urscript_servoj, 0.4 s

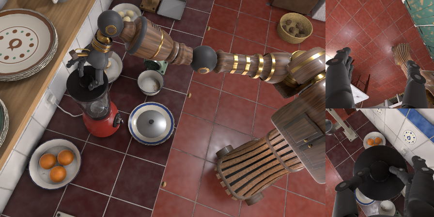R joints 88 31 33 -158 94 -123, 773 -553 410, 55 10 -83, 17 -99 0, 45, tips 0 -33 144, 23 80 144, 0 30 146, -23 78 145. L joints -2 133 71 -48 101 -104, 425 601 530, 0 0 -100, 0 -100 0, 126, tips 0 76 145, 23 -74 147, 0 -74 147, -23 -74 147. Torso joints 800. Camera 792 -52 1195, -24 -33 -91, -88 48 6
servoj([1.5324, 0.5379, 0.5829, -2.7512, 1.6413, -2.1484]) # right
rq_move(165) # right
set_thumb([0.000, -0.033, 0.144]) # right
set_index([0.023, 0.080, 0.144]) # right
set_middle([0.000, 0.030, 0.146]) # right
set_ring([-0.023, 0.078, 0.145]) # right
servoj([-0.0328, 2.3253, 1.2360, -0.8367, 1.7648, -1.8179]) # left
rq_move(0) # left
set_thumb([0.000, 0.076, 0.145]) # left
set_index([0.023, -0.074, 0.147]) # left
set_middle([0.000, -0.074, 0.147]) # left
set_ring([-0.023, -0.074, 0.147]) # left
set_torso([0.800])

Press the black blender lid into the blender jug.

servoj([1.5233, 0.5361, 0.5748, -2.7478, 1.6263, -2.1525]) # right
rq_move(194) # right
set_thumb([0.000, -0.005, 0.135]) # right
set_index([0.023, 0.080, 0.145]) # right
set_middle([0.000, -0.009, 0.130]) # right
servoj([-0.0359, 2.3251, 1.2328, -0.8366, 1.7648, -1.8187]) # left
